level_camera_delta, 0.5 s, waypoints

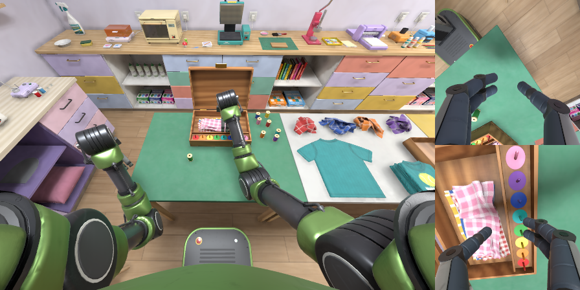R 42 619 563, 0 100 -1, -4 -1 -100, 52, tips 0 -36 146, 12 34 147, -12 34 147. L -402 571 308, 0 100 0, -74 0 67, 33, tips 0 26 145, 12 -25 146, -12 -24 146. Base. Head 0 55. Camera 1533, 0 82 57, 100 0 0

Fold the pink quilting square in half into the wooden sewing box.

R539531562500500500501t500500500i500500500m500500500 L500500500500500500501t500500500i500500500m500500500 B500500500 E500500
